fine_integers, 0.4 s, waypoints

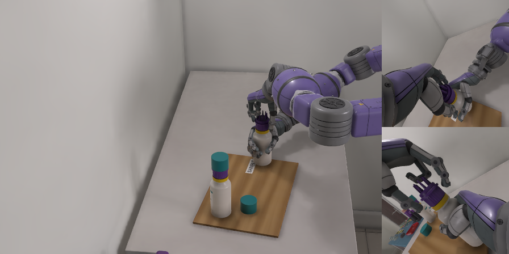R 553 53 80, -15 96 -24, 99 16 0, 12, tips 14 30 122, 21 63 123, 5 51 123, -12 58 118. L 557 17 160, 0 0 -100, -75 66 0, 56, tips 15 -11 124, 24 -82 125, 6 -82 125, -10 -40 64. Base. Camera 283 1551 1063, 27 -82 -51, -96 -29 -4
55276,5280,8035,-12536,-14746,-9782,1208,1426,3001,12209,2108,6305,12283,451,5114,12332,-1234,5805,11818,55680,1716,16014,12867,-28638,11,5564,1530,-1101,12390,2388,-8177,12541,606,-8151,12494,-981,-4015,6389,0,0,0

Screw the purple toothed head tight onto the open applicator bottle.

55281,5316,8062,-12540,-14754,-9781,0,1635,5701,11310,2065,5398,12079,444,4626,12121,-1197,5409,11679,55837,1739,16010,22724,-21651,7,5359,1518,-1126,12398,2400,-8161,12543,605,-8129,12495,-978,-4000,6543,-8,42,3
